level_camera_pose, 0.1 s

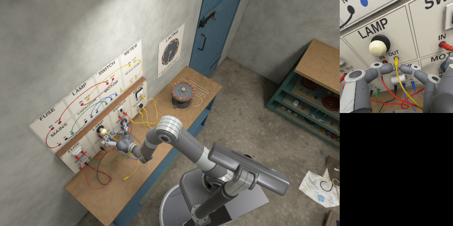R -287 1286 631, -83 16 53, 54 41 73, 16, tips 0 -21 158, 30 123 158, 0 19 160, -30 124 157. Base. Camera 2381, 6 85 53, 100 -7 0
R428821408417516553554541573016t500500500i500500500m500500500r500500500 B500500500

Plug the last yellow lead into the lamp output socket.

R434820403417516553555541573016t500499501i500503498r500501499
